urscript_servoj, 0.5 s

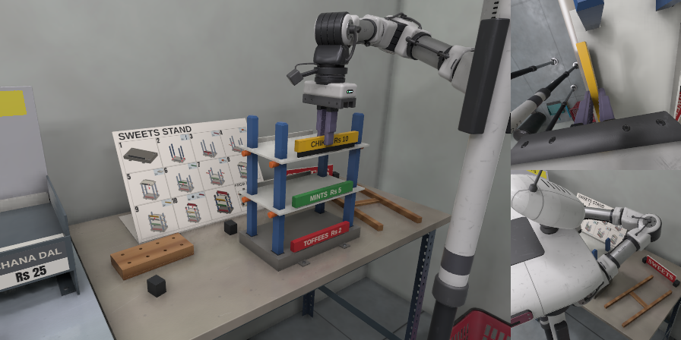R joints -5 107 -79 130 -70 87 21, 345 339 287, 1 0 -100, 91 42 1, 11. Torso joints 663. Base. Camera -376 635 457, 93 -18 -31, -19 -98 1
servoj([-0.0819, 1.8759, -1.3838, 2.2635, -1.2249, 1.5171, 0.3659])
rq_move(229)
set_torso([0.663])
set_base([0.000, 0.000, 0.0000])

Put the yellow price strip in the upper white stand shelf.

servoj([-0.0854, 1.8630, -1.4174, 2.2763, -1.2566, 1.4960, 0.3744])
rq_move(254)
set_base([0.000, 0.000, 0.0001])
